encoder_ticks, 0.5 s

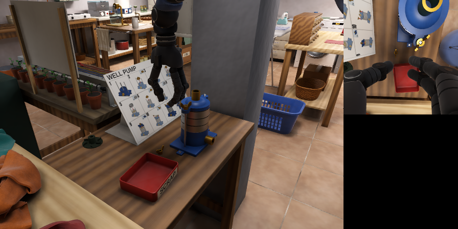R joints 5 132 -17 106 -67 37 -24, 499 -740 226, -1 1 -100, -63 77 1, 29, tips 0 -27 176, 15 25 178, -15 26 178. Torso joints 464. Base. Camera 682 -1 554, -23 -86 -46, -97 26 -1
2105,3553,1853,3256,1284,2473,1775,29,0,-27,176,15,25,178,-15,26,178,464,0,0,2048

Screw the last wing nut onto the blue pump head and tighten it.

2042,3500,1875,3251,1324,2408,1810,30,0,-27,176,15,26,179,-15,25,178,464,0,0,2048
